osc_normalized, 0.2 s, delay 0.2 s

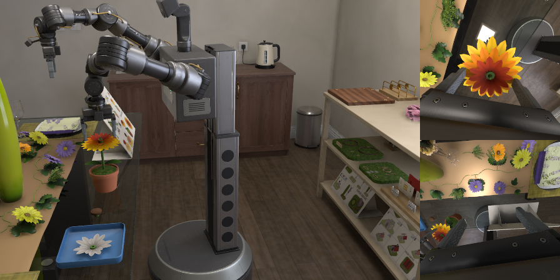R 622 -160 434, 0 0 -100, 0 -100 0, 110. L 452 187 237, 0 0 -100, -100 -10 0, 103. Base. Camera 460 1817 833, -26 -89 -37, -96 28 -1

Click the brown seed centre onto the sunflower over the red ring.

[0.000, 0.000, 0.000, 0.000, 0.000, 0.000, -1.00, -0.004, 0.005, 0.077, 0.000, 0.000, 0.000, -0.90, 0.000, 0.000, 0.000]
